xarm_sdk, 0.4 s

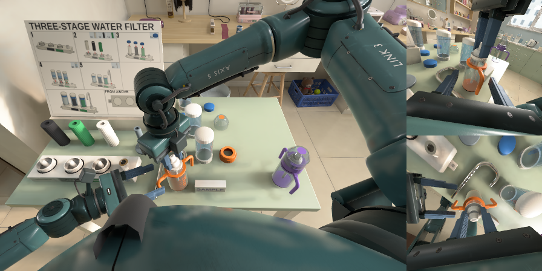R 364 -31 127, -2 -2 -100, 58 -81 1, 30. L 353 28 78, 21 -96 -17, -98 -22 1, 69. Base. Head -19 50. Camera 103 -25 517, 61 -21 -76, -32 -95 0
right.set_servo_cartesian([363.7, -31.5, 126.6, 179.6, 1.5, 35.4])
right.set_gripper_position(231)
left.set_servo_cartesian([352.8, 27.7, 77.9, 175.1, -80.1, -72.5])
left.set_gripper_position(531)
base.move(0.0, 0.0, 0.0)
head.move(-18.6, 49.7)

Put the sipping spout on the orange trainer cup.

right.set_servo_cartesian([363.8, -31.2, 125.5, 179.7, 1.4, 35.4])
right.set_gripper_position(346)
left.set_servo_cartesian([352.8, 27.9, 78.0, 175.1, -80.1, -72.5])
